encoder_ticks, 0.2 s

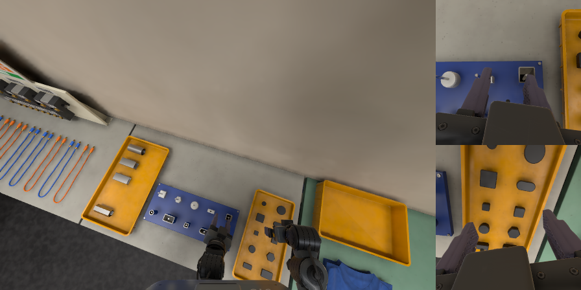R joints -54 0 -1 138 7 -84 -6, 139 -250 173, 0 0 -100, 0 -100 0, 94. L joints -30 13 -68 110 61 -30 -28, 176 -17 145, 62 -16 -77, -44 -88 -16, 47. Torso joints 634. Base. Head 0 69. Camera 216 0 941, 36 0 -93, 0 -100 0
1434,2051,2034,3615,2128,1096,1979,94,1711,2196,1270,3301,2744,1711,1732,47,634,0,0,2048,2048,2831

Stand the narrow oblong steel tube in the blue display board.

1434,2053,2033,3614,2128,1097,1981,94,1729,2231,1306,3359,2772,1603,1616,65,634,0,0,2048,2047,2831
